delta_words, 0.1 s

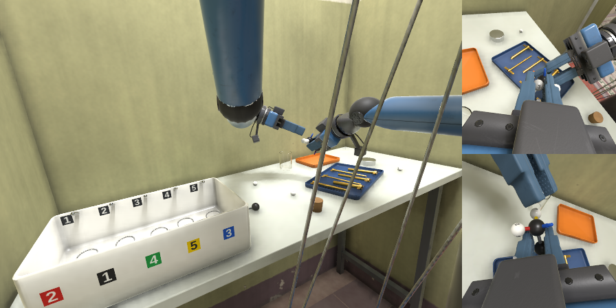R 270 183 734, -28 52 81, 68 -49 55, 19. L 231 136 757, 88 43 -18, -17 -6 -98, 16. Base. Camera 322, -2 26 97, 100 8 0

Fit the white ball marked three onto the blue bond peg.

R right 0 close 19 L right 25 up 11 near 8 tipnear 8 ccw 3 tipright 7 close 16 B500500500
